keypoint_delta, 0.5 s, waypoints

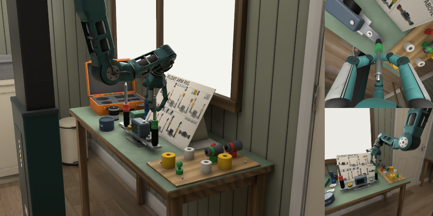R -31 445 1588, 0 100 0, 64 0 -77, 9, tips 0 -14 152, 11 6 151, -10 6 152. Base. Camera 635, 0 27 96, 100 0 0

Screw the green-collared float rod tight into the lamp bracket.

R499500500537500523463500477t500528480i466481469m535480468 B500500500
